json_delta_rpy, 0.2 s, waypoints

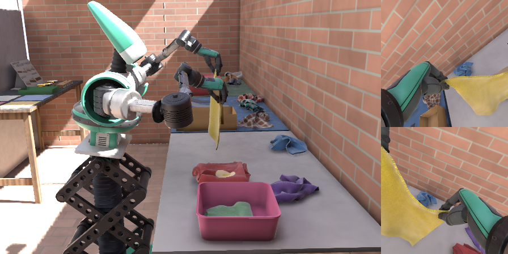R 476 42 284, 32 37 -87, 93 6 37, 0, tips 16 37 125, 22 50 126, 9 51 126, -13 47 121, -28 49 109. L 471 246 370, 25 4 -97, -97 5 -25, 0, tips 15 -44 125, 22 -54 127, 3 -48 125, -12 -47 122, -28 -49 109. Base. Camera 348 -1544 600, 0 96 -27, 100 0 -2

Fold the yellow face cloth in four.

{"right": {"position": {"x": -16.2, "y": -10.4, "z": 10.1}, "rotation": {"roll": -6.0, "pitch": 0.3, "yaw": 2.7}, "thumb": {"thumb_x": 3.9, "thumb_y": 41.7, "thumb_z": -22.6}, "index": {"index_x": -3.2, "index_y": -23.7, "index_z": -12.3}, "middle": {"middle_x": -4.1, "middle_y": -12.9, "middle_z": -7.6}, "ring": {"ring_x": 0.4, "ring_y": 0.4, "ring_z": 0.0}, "little": {"little_x": 0.0, "little_y": 0.7, "little_z": 0.0}}, "left": {"position": {"x": -13.6, "y": 0.2, "z": -14.6}, "rotation": {"roll": -1.3, "pitch": -0.3, "yaw": -5.3}, "thumb": {"thumb_x": 5.3, "thumb_y": -40.2, "thumb_z": -22.4}, "index": {"index_x": -4.0, "index_y": 27.2, "index_z": -13.3}, "middle": {"middle_x": 2.4, "middle_y": 11.0, "middle_z": -6.2}, "ring": {"ring_x": 0.0, "ring_y": -0.2, "ring_z": 0.0}, "little": {"little_x": 0.2, "little_y": -0.2, "little_z": 0.0}}, "base": {"forward": 0.0, "left": 0.1, "turn_left": 0.0}}
